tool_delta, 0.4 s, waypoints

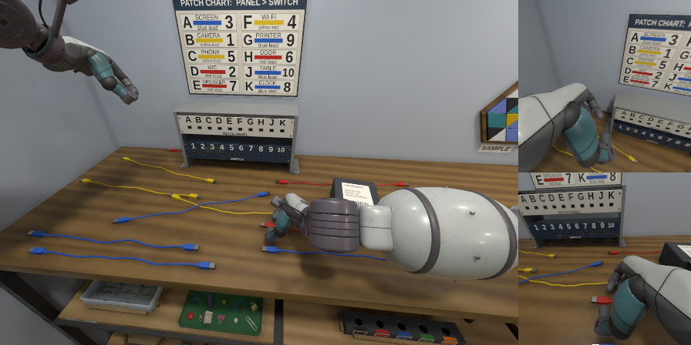R 34 453 405, -51 84 17, 32 1 95, 18, tips 24 31 133, 26 85 135, 8 54 93. L -313 142 550, 51 83 24, 41 1 -91, 17, tips 24 -32 133, 26 -85 135, 8 -55 93. Base. Head -5 34. Camera 459, 0 56 83, 100 0 0

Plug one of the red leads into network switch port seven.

R496501506500500500501i500500500m500499500 L500500500500500500499t500500500i500499500m501500500 B500500500 E500500
